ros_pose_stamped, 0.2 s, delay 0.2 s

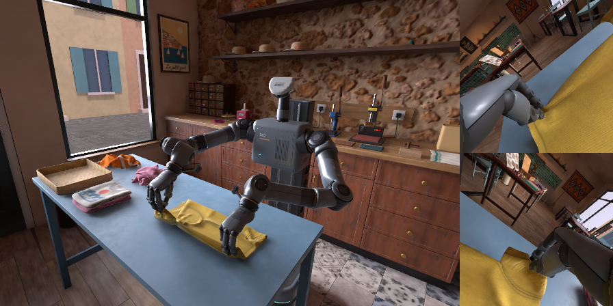R 748 -118 109, 16 0 -99, 99 -1 16, 0, tips 16 38 124, 24 50 125, 6 50 126, -13 48 121. L 703 163 50, 15 0 -99, -99 1 -15, 0, tips 16 -35 124, 24 -50 125, 6 -51 126, -13 -47 121. Base. Camera 1197 547 562, -75 -59 -30, -62 78 2
right_pose: {position: {x: 0.7484, y: -0.1180, z: 0.1087}, orientation: {x: 0.710, y: 0.700, z: 0.056, w: 0.054}}
right_gripper: {position: 0.0000}
right_thumb: {thumb_x: 0.0163, thumb_y: 0.0382, thumb_z: 0.1240}
right_index: {index_x: 0.0237, index_y: 0.0502, index_z: 0.1248}
right_middle: {middle_x: 0.0056, middle_y: 0.0499, middle_z: 0.1258}
right_ring: {ring_x: -0.0126, ring_y: 0.0479, ring_z: 0.1207}
left_pose: {position: {x: 0.7032, y: 0.1630, z: 0.0503}, orientation: {x: -0.702, y: 0.708, z: -0.054, w: 0.052}}
left_gripper: {position: 0.0000}
left_thumb: {thumb_x: 0.0163, thumb_y: -0.0354, thumb_z: 0.1244}
left_index: {index_x: 0.0238, index_y: -0.0505, index_z: 0.1249}
left_middle: {middle_x: 0.0056, middle_y: -0.0511, middle_z: 0.1260}
left_ring: {ring_x: -0.0126, ring_y: -0.0474, ring_z: 0.1212}
base: {forward: 0.0000, left: 0.0000, turn_left: 0.000}

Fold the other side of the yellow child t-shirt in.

right_pose: {position: {x: 0.7335, y: -0.1178, z: 0.1171}, orientation: {x: 0.707, y: 0.701, z: 0.062, w: 0.060}}
right_thumb: {thumb_x: 0.0216, thumb_y: 0.0752, thumb_z: 0.1047}
right_index: {index_x: 0.0217, index_y: 0.0283, index_z: 0.1138}
right_middle: {middle_x: 0.0056, middle_y: 0.0365, middle_z: 0.1177}
right_ring: {ring_x: -0.0130, ring_y: 0.0478, ring_z: 0.1207}
left_pose: {position: {x: 0.7003, y: 0.1634, z: 0.0503}, orientation: {x: -0.702, y: 0.707, z: -0.062, w: 0.060}}
left_gripper: {position: 0.0005}
left_thumb: {thumb_x: 0.0215, thumb_y: -0.0737, thumb_z: 0.1058}
left_index: {index_x: 0.0218, index_y: -0.0276, index_z: 0.1139}
left_middle: {middle_x: 0.0056, middle_y: -0.0382, middle_z: 0.1189}
left_ring: {ring_x: -0.0130, ring_y: -0.0472, ring_z: 0.1212}
